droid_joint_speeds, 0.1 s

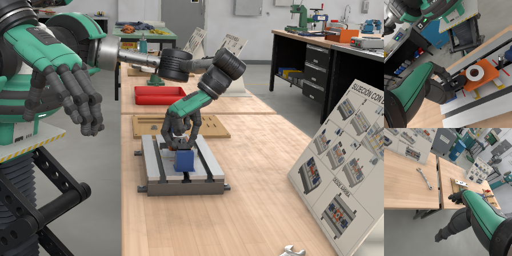R joints 114 90 -75 112 -93 83 -158, 468 -401 258, 0 1 -100, 100 0 0, 96, tips 15 -12 123, 21 106 124, 4 106 125, -13 107 122, -28 104 102. L joints 88 27 -72 79 115 -103 -91, 468 63 92, 0 0 -100, 85 53 0, 24, tips 14 -26 124, 23 -65 126, 6 -66 125, -10 -43 56, -22 -42 51. Torso joints 201. Base. Camera 880 -943 437, -34 90 -27, 93 37 4

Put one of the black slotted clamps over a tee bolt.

[0.00, 0.00, 0.00, 0.00, 0.00, 0.00, 0.00, 0.00, 0.000, 0.000, 0.000, 0.000, 0.000, 0.000, 0.000, 0.000, 0.000, 0.000, 0.000, 0.000, 0.000, 0.000, 0.000, 0.00, 0.00, 0.00, 0.00, 0.00, 0.00, 0.00, 0.90, -0.017, 0.130, 0.060, 0.010, -0.085, 0.023, 0.005, -0.065, 0.024, 0.000, 0.000, 0.000, 0.000, 0.000, 0.000, 0.000, 0.000, 0.000, 0.00]
